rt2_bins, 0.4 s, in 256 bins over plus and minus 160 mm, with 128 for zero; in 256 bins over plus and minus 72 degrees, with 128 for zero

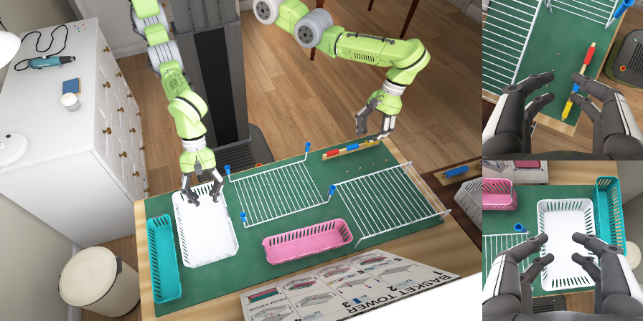R 630 -182 170, 48 -10 -87, -5 -99 9, 35, tips 18 -29 147, 18 22 147, -18 22 147, -18 -22 147. L 557 376 136, 19 -33 -92, -94 -34 -7, 25, tips 19 20 147, 18 -20 146, -18 -20 146, -18 20 147. Base. Camera 1053 -143 870, -58 11 -80, 28 96 -8

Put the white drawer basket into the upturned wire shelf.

0 132 146 108 126 130 130 210 128 131 128 128 127 128 128 127 128 128 129 128 128 128 128 128 128 128 204 128 128 128 128 128 128 128 128 128 128 128 128 128 128 128
